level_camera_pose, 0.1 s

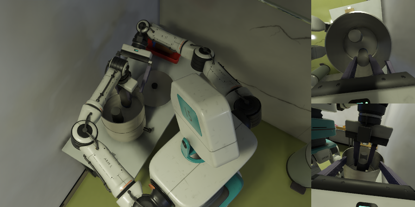R -137 1396 657, -31 33 -89, -94 0 33, 128. L -145 1435 629, 0 100 0, -83 0 55, 45. Base. Camera 1696, -1 93 38, 100 1 0
R466849414469533411406500533128 L464859407500600500417500555045 B500500500

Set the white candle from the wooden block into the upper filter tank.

R466854414469537413406500533128 L463860408500600500417500555035
